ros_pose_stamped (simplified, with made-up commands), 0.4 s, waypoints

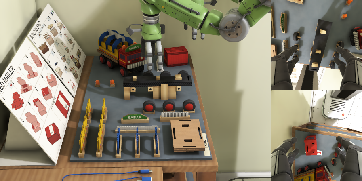R 357 -288 167, 2 0 -100, -18 98 0, 107, tips 18 -61 147, 18 61 147, -18 61 147, -18 -62 147. L 548 11 167, 1 -2 -100, 18 -98 2, 106, tips 18 61 147, 18 -61 147, -18 -61 147, -18 61 147. Base. Camera 578 1554 833, 2 -89 -46, -100 -1 -3
right_pose: {position: {x: 0.3571, y: -0.2875, z: 0.1671}, orientation: {x: -0.092, y: 0.996, z: -0.001, w: 0.009}}
right_gripper: {position: 0.1068}
right_thumb: {thumb_x: 0.0184, thumb_y: -0.0613, thumb_z: 0.1469}
right_index: {index_x: 0.0184, index_y: 0.0615, index_z: 0.1471}
right_middle: {middle_x: -0.0184, middle_y: 0.0615, middle_z: 0.1471}
right_ring: {ring_x: -0.0184, ring_y: -0.0615, ring_z: 0.1471}
left_pose: {position: {x: 0.5477, y: 0.0114, z: 0.1666}, orientation: {x: 0.996, y: 0.090, z: 0.003, w: 0.010}}
left_gripper: {position: 0.1062}
left_thumb: {thumb_x: 0.0184, thumb_y: 0.0611, thumb_z: 0.1469}
left_index: {index_x: 0.0184, index_y: -0.0611, index_z: 0.1469}
left_middle: {middle_x: -0.0184, middle_y: -0.0611, middle_z: 0.1469}
left_ring: {ring_x: -0.0184, ring_y: 0.0611, ring_z: 0.1469}
base: {forward: 0.0000, left: 0.0000, turn_left: 0.000}

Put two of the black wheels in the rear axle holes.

right_pose: {position: {x: 0.3750, y: -0.2562, z: 0.1671}, orientation: {x: -0.245, y: 0.969, z: -0.004, w: 0.028}}
right_gripper: {position: 0.0815}
right_thumb: {thumb_x: 0.0184, thumb_y: -0.0515, thumb_z: 0.1470}
right_index: {index_x: 0.0184, index_y: 0.0436, index_z: 0.1470}
right_middle: {middle_x: -0.0184, middle_y: 0.0436, middle_z: 0.1470}
right_ring: {ring_x: -0.0184, ring_y: -0.0436, ring_z: 0.1470}
left_pose: {position: {x: 0.5174, y: 0.0417, z: 0.1666}, orientation: {x: 0.970, y: 0.243, z: 0.005, w: 0.027}}
left_gripper: {position: 0.0811}
left_thumb: {thumb_x: 0.0184, thumb_y: 0.0514, thumb_z: 0.1470}
left_index: {index_x: 0.0184, index_y: -0.0434, index_z: 0.1469}
left_middle: {middle_x: -0.0184, middle_y: -0.0434, middle_z: 0.1469}
left_ring: {ring_x: -0.0184, ring_y: 0.0434, ring_z: 0.1469}
base: {forward: 0.0001, left: -0.0002, turn_left: 0.000}
